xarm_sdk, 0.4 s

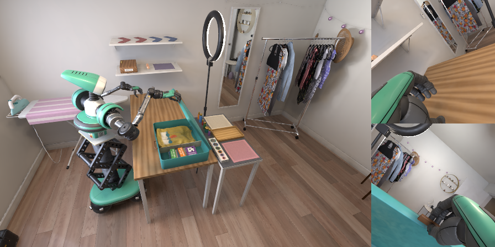R 446 -505 1252, 50 -34 -80, 65 -46 60, 4, tips 15 47 122, 21 65 125, 4 67 124, -13 67 121, -28 65 109. L 570 148 1046, 31 -2 -95, -95 3 -31, 44, tips 15 -17 124, 21 -76 125, 4 -77 125, -13 -77 121, -27 -79 109. Base. Camera -473 -1311 1895, 64 50 -58, 62 -78 2
right.set_servo_cartesian([445.7, -505.1, 1252.4, 142.9, -0.3, 55.0])
right.set_gripper_position(34)
right.move_thumb(15.5, 47.2, 122.5)
right.move_index(21.2, 65.0, 124.5)
right.move_middle(3.9, 67.2, 124.3)
right.move_ring(-12.8, 66.9, 121.4)
right.move_little(-27.7, 65.0, 108.7)
left.set_servo_cartesian([569.6, 147.5, 1046.4, -162.0, -0.3, -91.9])
left.set_gripper_position(391)
left.move_thumb(15.0, -17.3, 124.1)
left.move_index(21.0, -76.2, 125.1)
left.move_middle(3.7, -76.7, 125.1)
left.move_ring(-12.6, -76.7, 121.4)
left.move_little(-27.5, -78.7, 109.3)
base.move(0.0, 0.0, 0.0)

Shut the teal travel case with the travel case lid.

right.set_servo_cartesian([440.4, -501.5, 1245.4, 142.2, -0.3, 55.0])
right.set_gripper_position(22)
right.move_thumb(14.9, 47.9, 122.3)
right.move_index(21.1, 62.7, 124.1)
right.move_middle(4.0, 67.4, 124.3)
right.move_ring(-12.8, 66.8, 121.8)
right.move_little(-27.7, 65.1, 108.7)
left.set_servo_cartesian([570.1, 147.1, 1046.0, -162.0, -0.3, -91.9])
left.set_gripper_position(393)
left.move_thumb(15.4, -17.8, 124.2)
left.move_index(21.0, -76.1, 125.1)
left.move_ring(-12.6, -77.2, 121.4)
left.move_little(-27.4, -78.9, 109.3)
base.move(0.1, 0.1, 0.0)
